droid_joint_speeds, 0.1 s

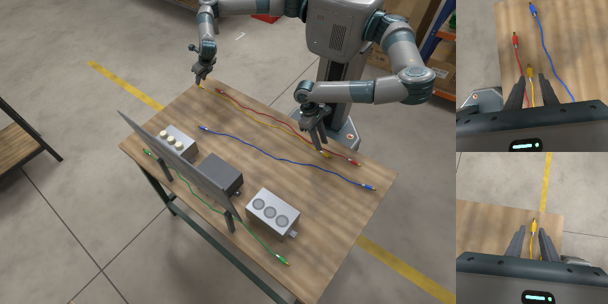R joints 93 58 -94 105 -107 107 136, 582 -469 66, 0 -43 -90, -100 0 0, 34. L joints 103 33 -109 106 -91 100 161, 583 256 66, 0 42 -91, 100 -1 0, 34. Torso joints 648. Base. Camera 1302 514 1041, -37 -46 -81, -66 74 -11

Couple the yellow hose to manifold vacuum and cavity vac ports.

[-0.01, 0.02, 0.00, 0.01, -0.01, -0.02, -0.01, 0.74, 0.00, 0.00, 0.00, 0.00, 0.00, 0.00, 0.01, 0.74, 0.000, 0.000, 0.000, 0.00]
